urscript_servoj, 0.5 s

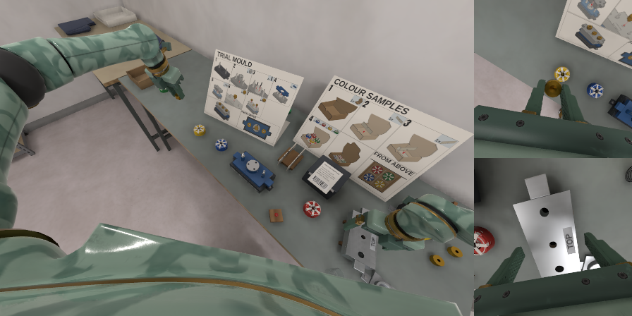R joints 86 78 -126 126 -138 67 -123, 279 -358 60, -1 1 -100, -32 -95 0, 102. L joints 94 44 -100 64 113 -74 27, 634 352 215, 29 -7 -95, -25 -97 -1, 27. Torso joints 388. Base. Camera 120 14 612, 55 11 -83, 19 -98 0
servoj([1.5076, 1.3642, -2.1914, 2.1936, -2.4096, 1.1694, -2.1458]) # right
rq_move(19) # right
servoj([1.6483, 0.7621, -1.7529, 1.1202, 1.9686, -1.2966, 0.4766]) # left
rq_move(193) # left
set_torso([0.388])
set_base([0.000, 0.000, 0.0000])

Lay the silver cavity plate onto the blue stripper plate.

servoj([1.3747, 1.3154, -2.1342, 2.1240, -2.4403, 1.0959, -2.0951]) # right
servoj([1.6454, 0.7619, -1.7532, 1.1197, 1.9671, -1.2933, 0.4753]) # left
rq_move(255) # left
set_torso([0.389])
set_base([0.000, 0.000, 0.0001])
